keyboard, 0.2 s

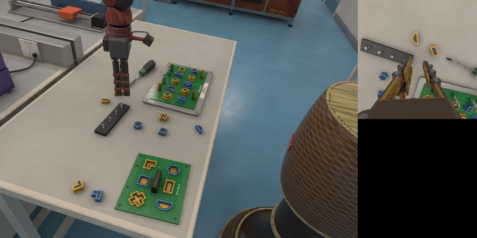R -131 463 678, 1 100 0, -5 1 100, 26. Camera 531, 7 65 76, 99 -11 0

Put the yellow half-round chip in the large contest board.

> a39 f12 s4 i1 q3
